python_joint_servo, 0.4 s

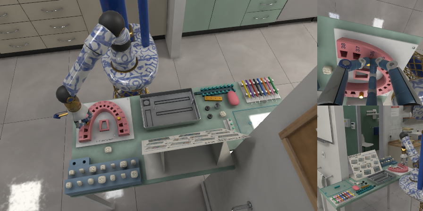R joints -4 33 -50 111 32 51 140, 408 -247 63, 0 -1 -100, -93 38 -1, 3, tips 0 -9 143, 3 5 142, -6 12 145. Torso joints 541. Base. Camera 934 14 1030, -48 11 -87, 21 98 0
arm.servo_j([-0.074, 0.569, -0.869, 1.935, 0.550, 0.884, 2.451])
arm.gripper.move(0.003)
arm.move_thumb(0.000, -0.009, 0.143)
arm.move_index(0.003, 0.005, 0.142)
arm.move_middle(-0.006, 0.012, 0.145)
torso.move(0.541)
base.move(0.000, 0.000, 0.000)

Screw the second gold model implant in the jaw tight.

arm.servo_j([-0.074, 0.568, -0.870, 1.935, 0.550, 0.885, 2.451])
arm.gripper.move(0.000)
arm.move_thumb(0.000, -0.009, 0.144)
arm.move_index(0.004, 0.002, 0.143)
arm.move_middle(-0.007, 0.003, 0.144)
